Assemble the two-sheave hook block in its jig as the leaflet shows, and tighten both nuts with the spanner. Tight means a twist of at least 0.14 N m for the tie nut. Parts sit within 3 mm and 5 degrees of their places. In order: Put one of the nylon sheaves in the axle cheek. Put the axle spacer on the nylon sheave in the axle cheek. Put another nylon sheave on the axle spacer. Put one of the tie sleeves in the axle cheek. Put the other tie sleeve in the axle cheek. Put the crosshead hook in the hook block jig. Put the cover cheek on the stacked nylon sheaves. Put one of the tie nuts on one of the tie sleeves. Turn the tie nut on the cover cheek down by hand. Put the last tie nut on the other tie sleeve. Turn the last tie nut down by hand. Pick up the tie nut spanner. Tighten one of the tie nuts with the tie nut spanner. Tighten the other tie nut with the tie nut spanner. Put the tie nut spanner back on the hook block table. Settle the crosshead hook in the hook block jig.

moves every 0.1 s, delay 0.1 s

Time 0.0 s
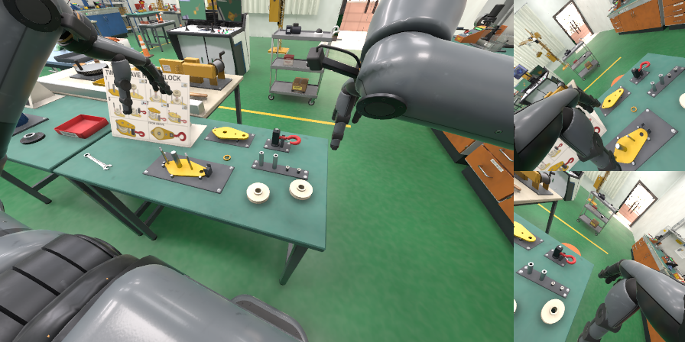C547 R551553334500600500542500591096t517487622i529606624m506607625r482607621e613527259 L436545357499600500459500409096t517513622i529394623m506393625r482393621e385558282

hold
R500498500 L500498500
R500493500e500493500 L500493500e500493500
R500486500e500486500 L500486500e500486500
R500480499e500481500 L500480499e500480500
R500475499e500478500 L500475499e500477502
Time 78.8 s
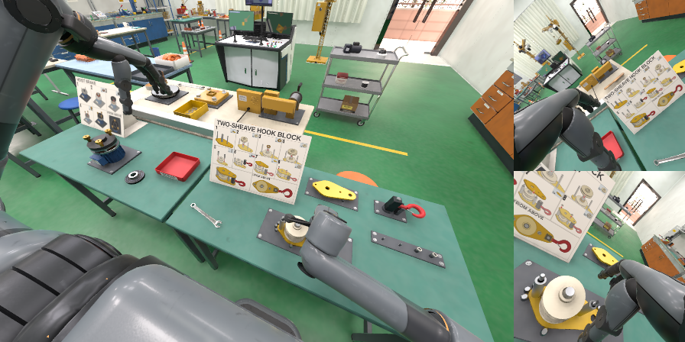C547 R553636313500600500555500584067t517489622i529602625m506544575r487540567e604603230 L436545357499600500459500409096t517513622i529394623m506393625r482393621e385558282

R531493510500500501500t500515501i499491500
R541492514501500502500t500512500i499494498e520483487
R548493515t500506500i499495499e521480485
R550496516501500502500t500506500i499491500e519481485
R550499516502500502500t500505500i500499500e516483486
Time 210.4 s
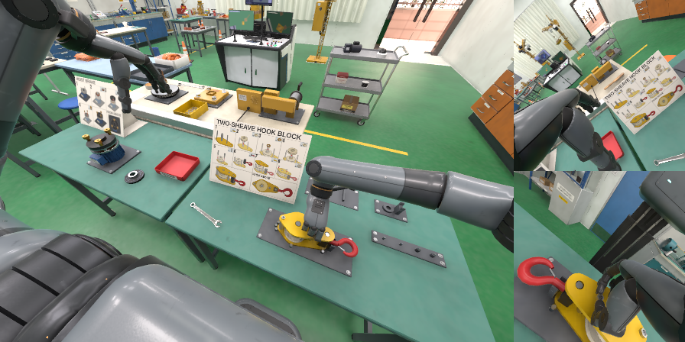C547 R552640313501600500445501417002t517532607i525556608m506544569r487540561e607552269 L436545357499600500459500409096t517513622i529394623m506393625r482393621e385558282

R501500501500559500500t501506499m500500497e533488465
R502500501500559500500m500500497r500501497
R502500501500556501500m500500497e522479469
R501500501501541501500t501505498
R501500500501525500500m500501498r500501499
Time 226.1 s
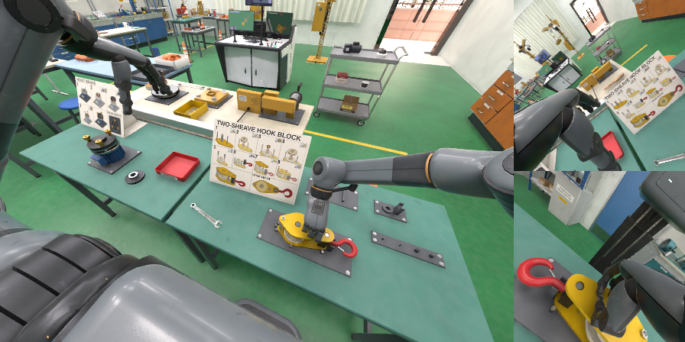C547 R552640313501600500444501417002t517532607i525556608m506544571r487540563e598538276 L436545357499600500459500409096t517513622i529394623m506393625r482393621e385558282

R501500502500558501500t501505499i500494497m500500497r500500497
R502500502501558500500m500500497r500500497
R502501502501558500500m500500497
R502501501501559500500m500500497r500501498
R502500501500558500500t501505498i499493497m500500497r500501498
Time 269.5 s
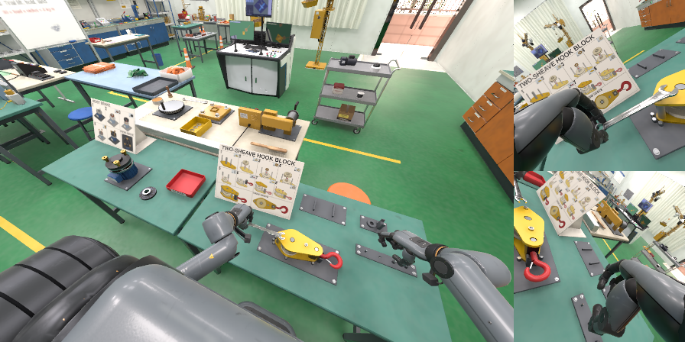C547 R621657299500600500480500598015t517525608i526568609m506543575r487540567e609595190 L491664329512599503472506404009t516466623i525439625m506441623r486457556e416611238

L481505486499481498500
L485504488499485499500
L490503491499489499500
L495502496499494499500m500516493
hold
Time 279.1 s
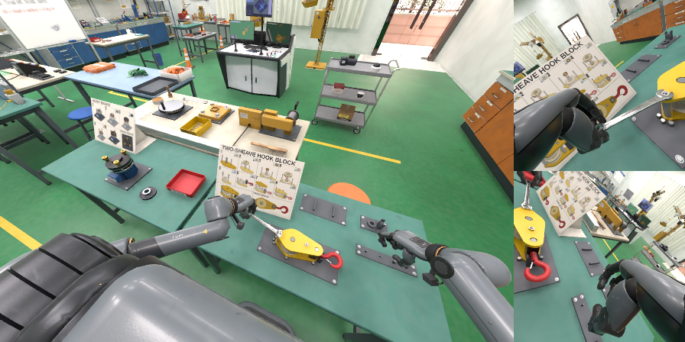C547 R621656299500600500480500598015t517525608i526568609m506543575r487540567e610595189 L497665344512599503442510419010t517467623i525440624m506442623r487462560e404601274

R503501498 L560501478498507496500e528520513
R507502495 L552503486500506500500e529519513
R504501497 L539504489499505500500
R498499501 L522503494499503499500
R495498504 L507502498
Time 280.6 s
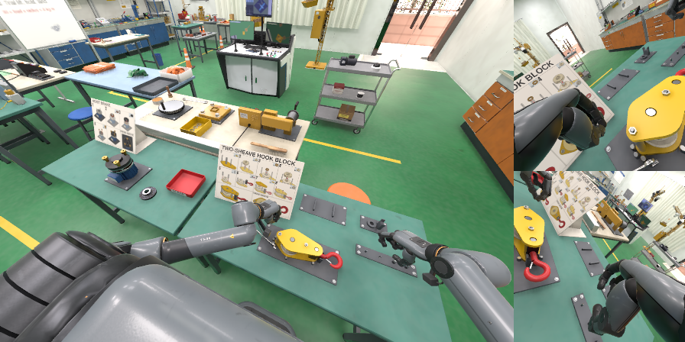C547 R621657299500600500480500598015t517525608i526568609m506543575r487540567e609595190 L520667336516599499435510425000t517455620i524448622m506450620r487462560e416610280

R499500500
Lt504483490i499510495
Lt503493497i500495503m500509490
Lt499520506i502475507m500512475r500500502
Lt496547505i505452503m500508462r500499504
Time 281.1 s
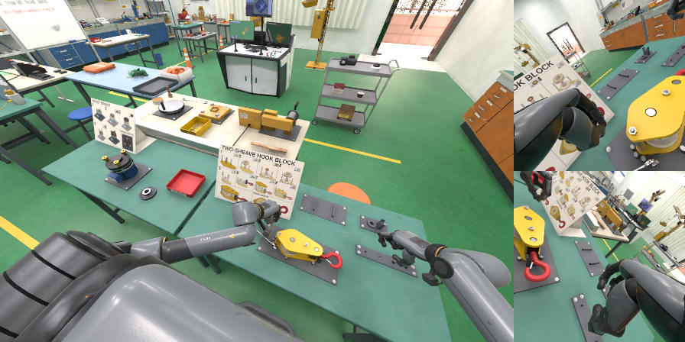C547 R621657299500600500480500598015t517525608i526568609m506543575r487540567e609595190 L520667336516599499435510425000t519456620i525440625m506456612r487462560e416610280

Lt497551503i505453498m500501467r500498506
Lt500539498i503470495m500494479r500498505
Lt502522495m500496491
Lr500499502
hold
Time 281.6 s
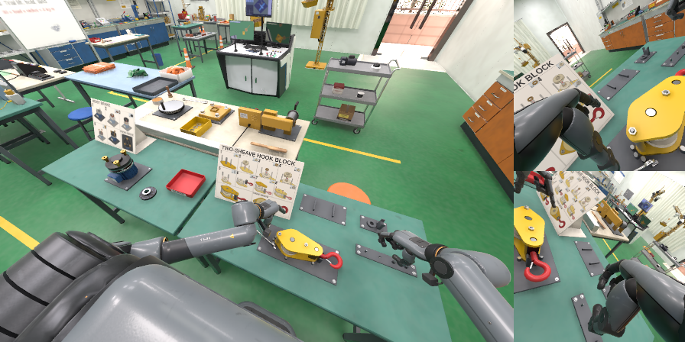C547 R621657299500600500480500598015t517525608i526568609m506543575r487540567e609595190 L520667336516599499435510425071t516513622i529394623m506456575r487460566e416610279

Lt500492502i499505502
Lt501484502i499511501
Li499511501
Li499511500
Li499511493
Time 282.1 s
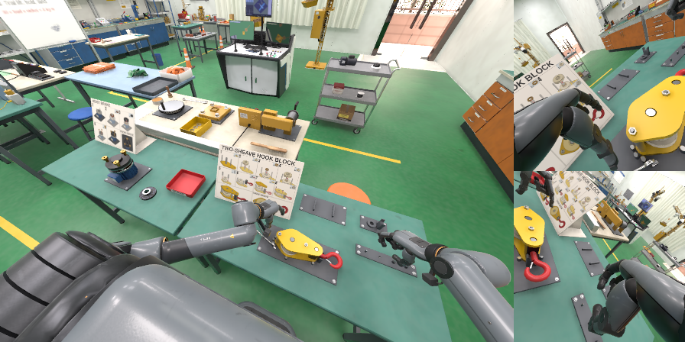C547 R620657299500600500480500598015t517525608i526568609m506543575r487540567e609595190 L520667336516599499435510425051t517499625i528406625m506456575r487460567e416610280

Lt499501499i499513488
Lt499513498i499512485
Li499510490
Li499510495
Li499510499
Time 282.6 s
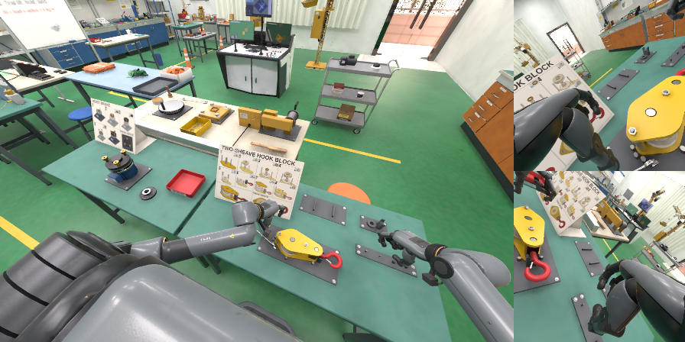C547 R620657299500600500480500598015t517525608i526568609m506543575r487540567e609595190 L520667336516599499435510425052t516509623i526426609m506456575r487460567e416610279

Li499505500
Li499505500
Lt501487503i500505498m500501499r500500499
Lt501496501i500502500m500501500r500500499
Lt500492500i500501500r500501500
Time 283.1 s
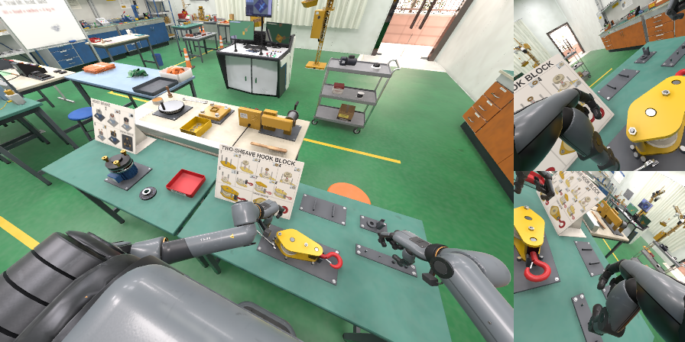C547 R620657299500600500480500598015t517525608i526568609m506543575r487540567e609595190 L520667336516599499435510425040t517502625i526435608m506456575r487460566e416610280

Lt500493496r500500501
Lt500492495
Lt500491490
Lt500489486
Lt500488488
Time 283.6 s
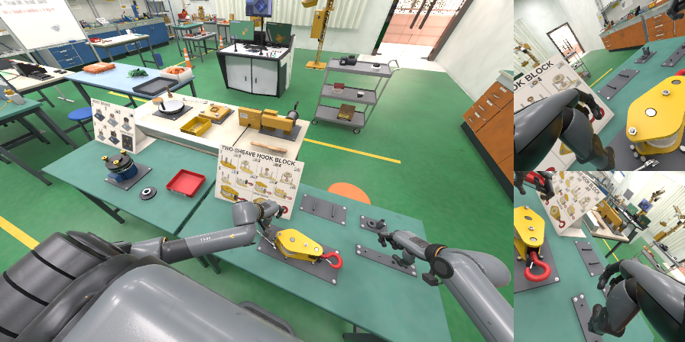C547 R620657299500600500480500598015t517525608i526568609m506543575r487540567e609595190 L520667336516599499435510425028t517490615i526435609m506457575r487460567e416610280

Lt500489493
Lt500490497
Lt500495499
Lt500496500
Lt500497500
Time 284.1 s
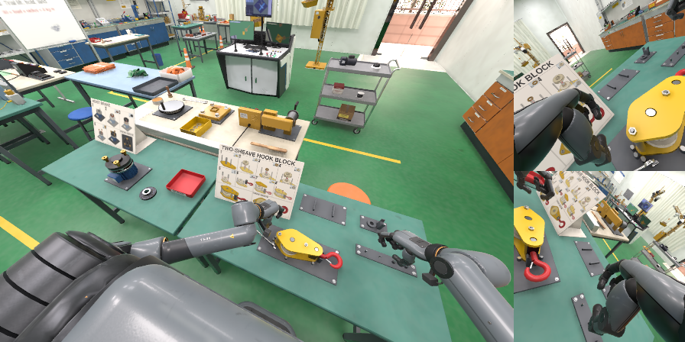C547 R620657299500600500480500598015t517525608i526568609m506543575r487540567e609595190 L520667336516599499435510425015t517477608i526435609m506457575r487460567e416610280

Lt500496500
Lt500493498i499508497m500500498r500500498
Lt500499500i500499500m500499500r500500499
L497503498501498501500i500498500
L491508495501495503500t500502501m500500501
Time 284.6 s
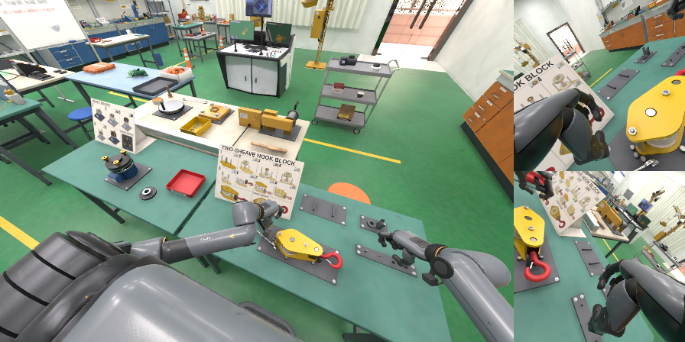C547 R620657299500600500480500598015t517525608i526568609m506543575r487540567e609595190 L519667336516599499436510424010t517472607i526436608m506456575r487460566e416610279

L484514491501491506500i500499501
L478519488502488508500
L477526488502487508500
L483533490502490506500
L490533494501494503500
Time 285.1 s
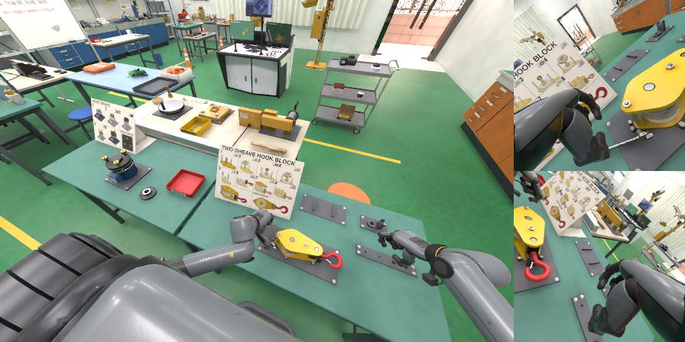C547 R621657299500600500480500598015t517525608i526568609m506543575r487540567e609595190 L509679331504600504450505414011t517473608i526435609m506456575r487460566e418614265

L496528497
L499518499
L500508500e501500503
hold
hold
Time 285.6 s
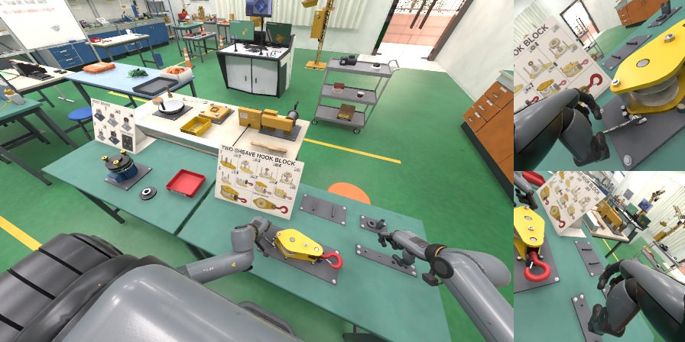C547 R621657299500600500480500598015t517525608i526568609m506543575r487540567e609595190 L508688330503600504452505413011t517473608i526435609m506456575r487460566e420616264

hold
hold
L501500500
L501499500
L501499500
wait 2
L500508501
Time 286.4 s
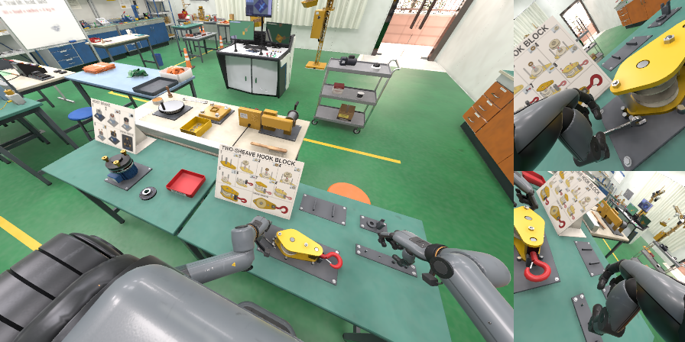C547 R620657299500600500480500598015t517525608i526568609m506543575r487540567e609595190 L508687330503600504452505413011t517473608i526435609m506456575r487460566e420616264

L500516501
L500517500
L500513500
L500510500
L501508500
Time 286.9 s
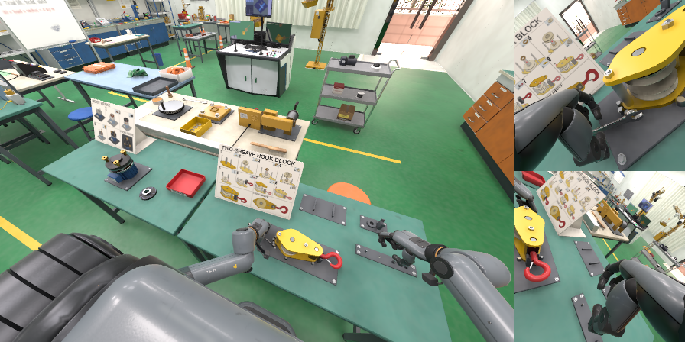C547 R620657299500600500480500598015t517525608i526568609m506543575r487540567e609595190 L508694330503600504452505413011t517473608i526435609m506456575r487460566e423617263

L500505500
hold
hold
Lt500497500i500503500
Lt500495500i500505500
Li500505500
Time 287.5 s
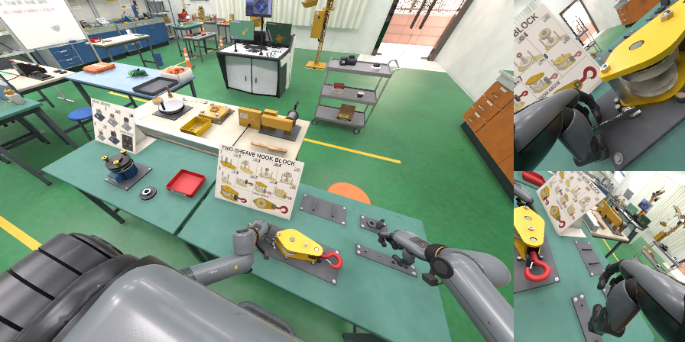C547 R621657299500600500480500598015t517525608i526568609m506543575r487540567e609595190 L508696330503600504452505413009t517472608i525436609m506456575r487460566e424618263

Li500505500
Li500505500
Lt500499500i500505500
Lt500498500i500505500
Lt500496500i500505500
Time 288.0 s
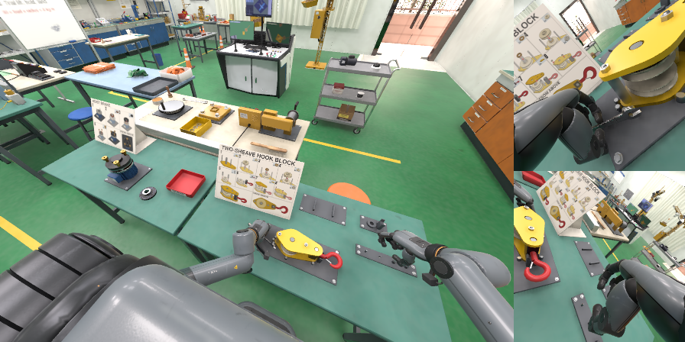C547 R620657299500600500480500598015t517525608i526568609m506543575r487540567e609595190 L508696330503600504452505413001t518468608i525444609m506456575r487460566e424618263

Lt500496500i500505500
Lt500495500
Lt500500499i500501499
Lt500498498i500503497m500500499
Lt501496497i500505496m500500497r500500497
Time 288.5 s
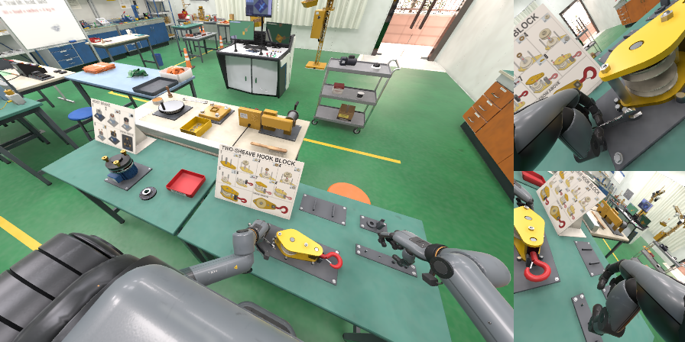C547 R620657299500600500480500598015t517525608i526568609m506543575r487540567e609595190 L508696330503600504452505413000t517465608i524448610m506456575r487460566e424618263

hold
Li500504498m500500497r500500497
Lm500500497r500500497
L500499500m500500497r500500497
L500496500m500500497
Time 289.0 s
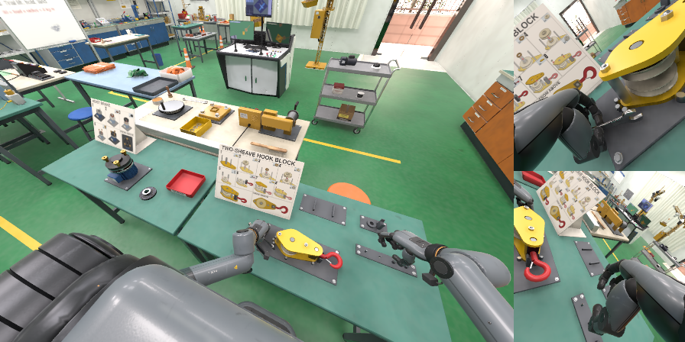C547 R620657299500600500480500598015t517525608i526568609m506543575r487540567e609595190 L508696330503600504452505413000t517464607i524449609m506456570r487460562e424618263

L499493500m500500497r500500497
L496491501
L491489503m500500497r500499497
L483490506
L475494507
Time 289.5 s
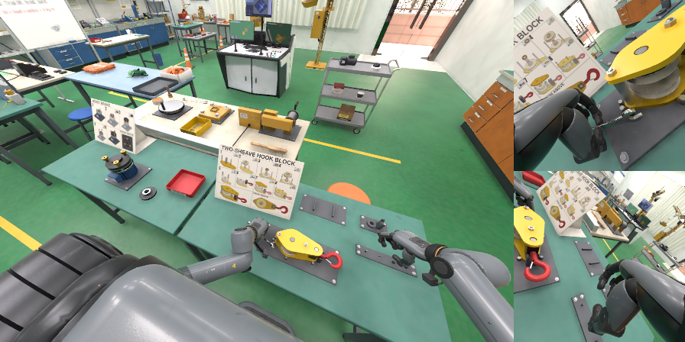C547 R620657299500600500480500598015t517525608i526568609m506543575r487540567e609595190 L505691331503600505452505413000t517464607i524449609m506456566r487459558e419615263

L470498508m500499498r500499499
L468500509e479486503
L467501508e479486503
L467501508e481486501
L468501508
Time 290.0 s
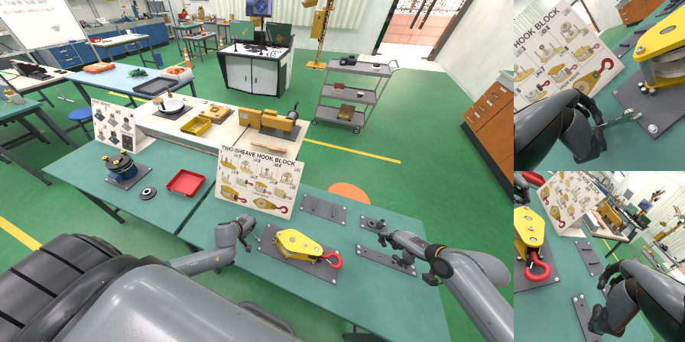C547 R620657299500600500480500598015t517525608i526568609m506543575r487540567e609595190 L489691336503600504452505413000t517464607i524449609m506455564r487458557e409608264

L470502508
L479505505
L489508502
L496507501
hold
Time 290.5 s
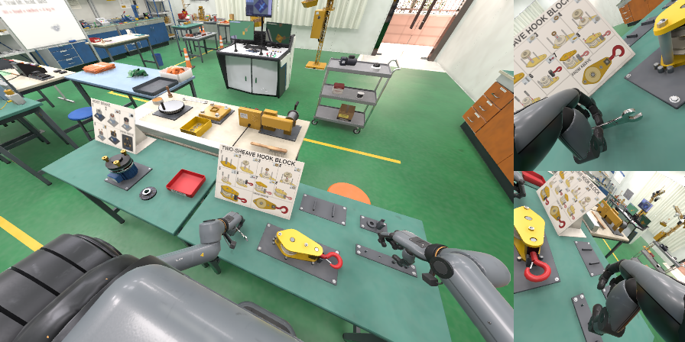C547 R621657299500600500480500598015t517525608i526568609m506543575r487540567e609595190 L478693339503600504452505413000t517464607i524449609m506455564r487458557e406606263

hold
hold
L500503499
L500506500
L500508500
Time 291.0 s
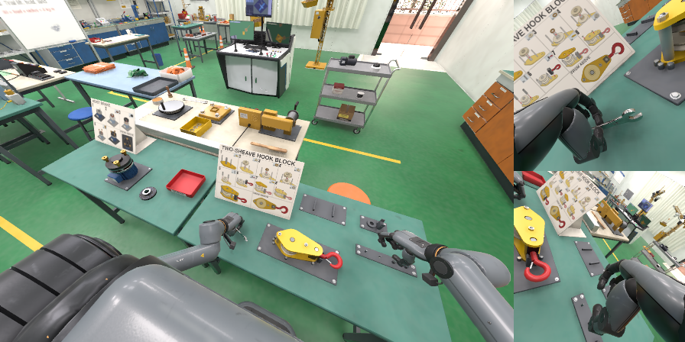C547 R621657299500600500480500598015t517525608i526568609m506543575r487540567e609595190 L478695339503600504452505413000t517464607i524449609m506455564r487458557e406607263

L500507500
L500505500
hold
hold
hold
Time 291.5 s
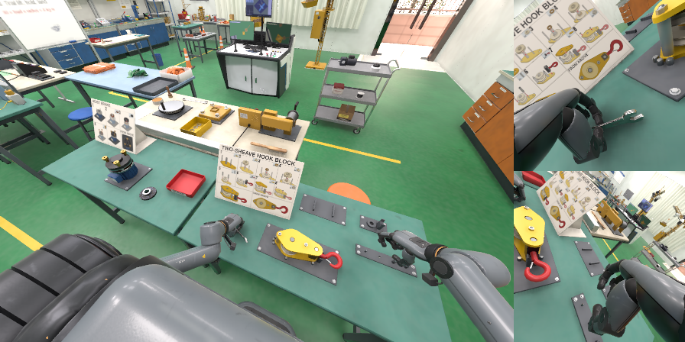C547 R621657299500600500480500598015t517525608i526568609m506543575r487540567e609595190 L478697339503600504452505413000t517464607i524449609m506455564r487458557e408608263

Lt501498499i500502499
L501501501t500500501i500501500
L502501502t500501500i500499500
L504501503t500502500i500498500
L505501505t500502500i500497500
L505500505t500503500i500497500
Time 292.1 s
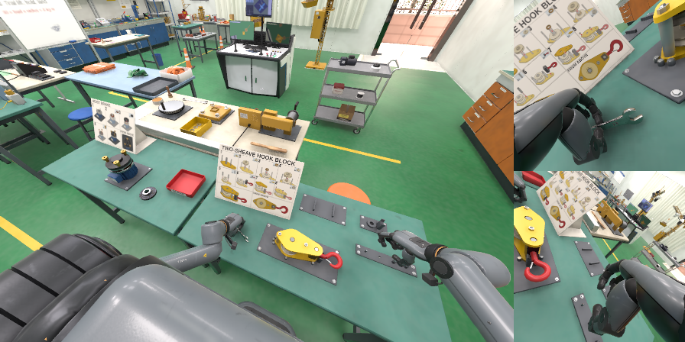C547 R621657299500600500480500598015t517525608i526568609m506543575r487540567e609595190 L480697340503600504452505413000t517467607i524447609m506455564r487458557e409608264

L504499505t500509500i501487500m500501504r500501504
L504499504t500512501i501485499m500501507r500502506
L504499504t500509501i501489500m500501507r500502507
L503498504t500501500i500497500m500500506r500501506
L502497503t501496500m500500504
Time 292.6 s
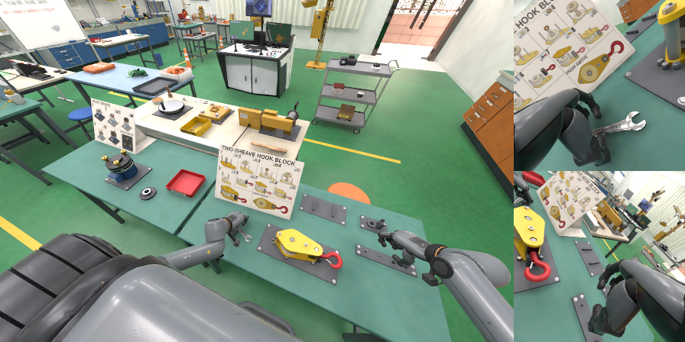C547 R620657299500600500480500598015t517525608i526568609m506543575r487540567e609595190 L482697342503600504452505413016t517477608i526432609m506457571r487460564e410609266

L501495501i500502500m500500503
L501490500500501501500r500500501
L499486499500502501500t500499500
L498483498497504501500m500500501r500500501
L497482497495506503500
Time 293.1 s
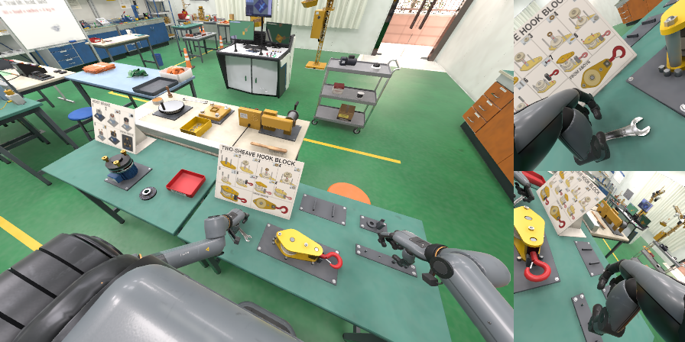C547 R620657299500600500480500598015t517525608i526568609m506543575r487540567e609595190 L482691342502600503449503414011t518473608i526434609m506457574r487460566e406605269

L497484498495507503500e484477526
L498488497496506502500
L498493498
L499497499499501501500
hold
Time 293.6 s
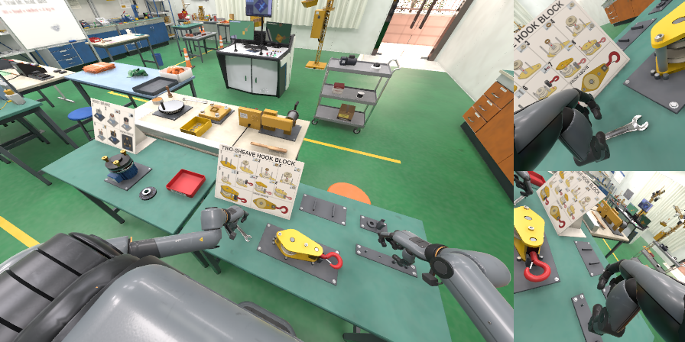C547 R621657299500600500480500598015t517525608i526568609m506543575r487540567e609595190 L480685341498600497443497418011t518473608i526434609m506457575r487460567e401598277

hold
L500509501500501500500
L499518501500502500500t500498499i500502499m500500499r500500499
L500523500t500501500i500500501m500499500r500499500
L500523500500501500500t500498499i500502499m500500499r500500499
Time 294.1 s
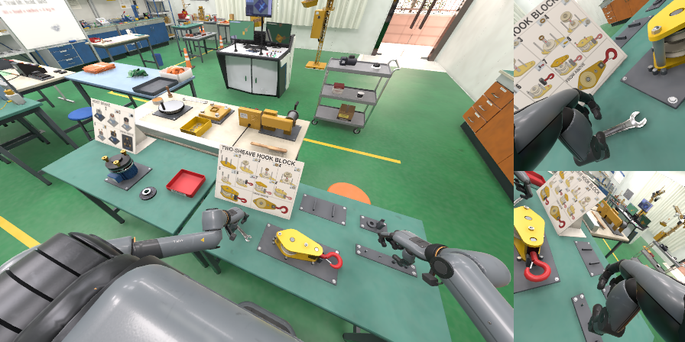C547 R621657299500600500480500598015t517525608i526568609m506543575r487540567e609595190 L480691341498600497441496419010t518472607i526435608m506456574r487460566e403600277

L500518500t500500501i500500501m500500501r500500501
L500512500
L500509500
L500507500
L500504500
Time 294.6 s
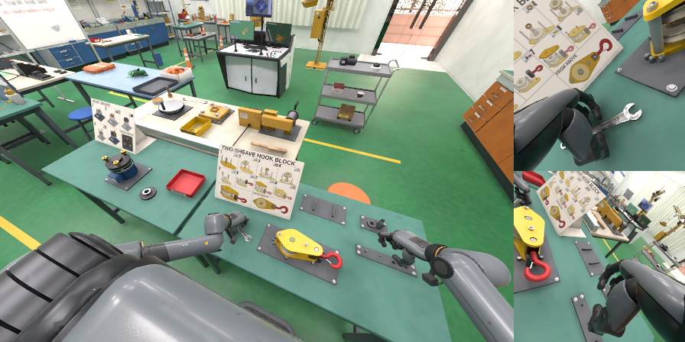C547 R621657299500600500480500598015t517525608i526568609m506543575r487540567e609595190 L480698341498600497440496420010t517472608i526436609m506456575r487460567e407604276

Lt500500499i500499500
hold
hold
Lt500496500i500504501
hold
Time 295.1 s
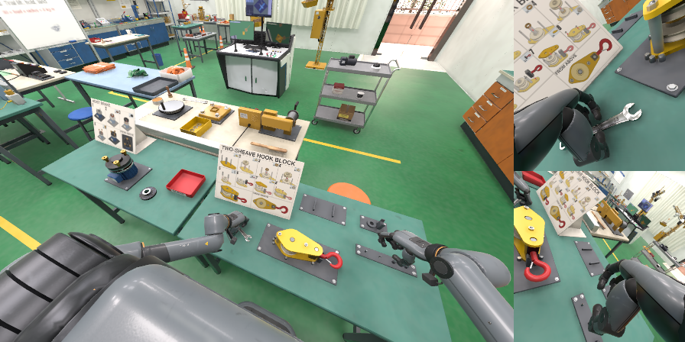C547 R620657299500600500480500598015t517525608i526568609m506543575r487540567e609595190 L480698342498600498440497420009t518472607i526436608m506456575r487460567e407604276

hold
Lt500497500i500504500
L499502499i500504500
Li500504501
Lt500502500i500499500
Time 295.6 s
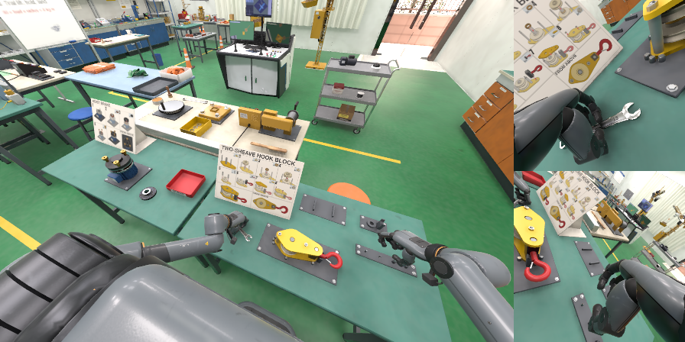C547 R620657299500600500480500598015t517525608i526568609m506543575r487540567e609595190 L481698342498600498440497420002t517468607i525443609m506456575r487460567e407604276

Lt500500499i500501499m500500498r500500498
Lt500499499m500500497r500500497
Lt500497500i500502500
Lm500500497r500500497
Li500502500m500500497r500500497
Li500503500m500500497r500500497
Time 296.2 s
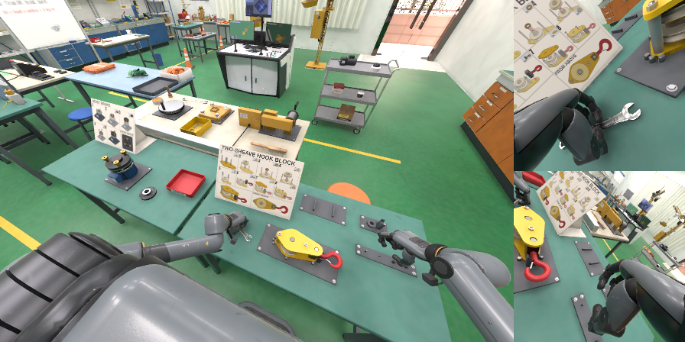C547 R621657299500600500480500598015t517525608i526568609m506543575r487540567e609595190 L480698342498600497440497420001t517467607i525442608m506456571r487460563e407604276

Lm500500497
L499500500m500500497r500499498
L498497499
L499492499
L500486500t501497499i500503499
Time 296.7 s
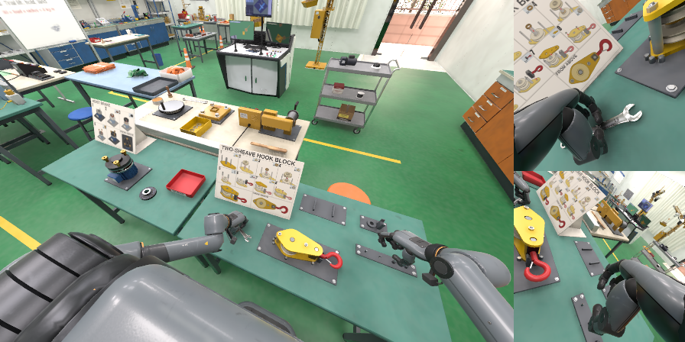C547 R620657299500600500480500598015t517525608i526568609m506543575r487540567e609595190 L480697341497600497441496420001t517467608i525444609m506456567r487459560e406603276

L506477499500501500500t501496499
L514467496500502500500
L521459493500503500500i500503498e491485512
L524456492500503500500e493486514
L529459491500504500500e499492515
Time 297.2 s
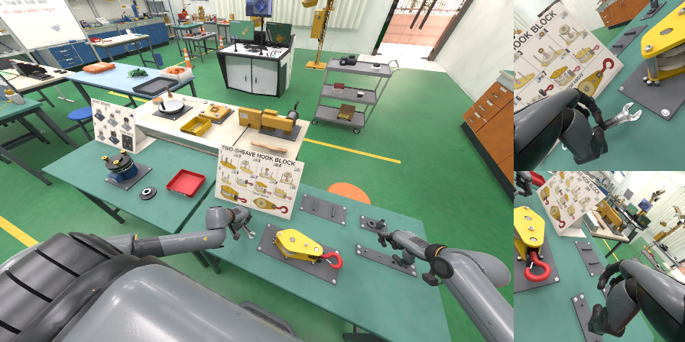C547 R621657299500600500480500598015t517525608i526568609m506543575r487540567e609595190 L488679339498600498438497422000t517467608i525444609m506456567r487459560e402597280

L536465489499504500500e507500515
L542474487499505500500
L547485485500506500500
L549493485500507500500
L551497484500507500500
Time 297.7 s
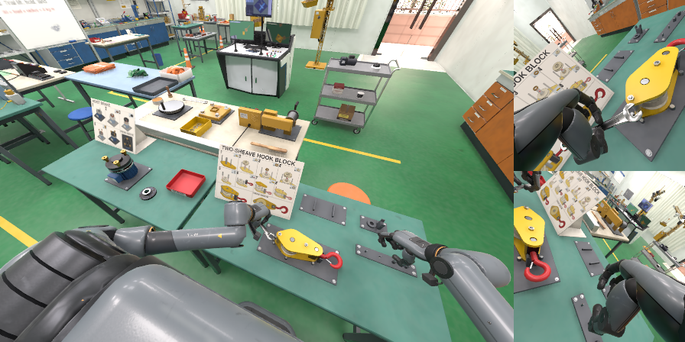C547 R620657299500600500480500598015t517525608i526568609m506543575r487540567e609595190 L511668331497600498430496428000t517467608i525444608m506456567r487459560e411603287

L550500484500506500500
L547502485500506499500
L540503488500505499500e531512509
L529503490500504500500
L517502494
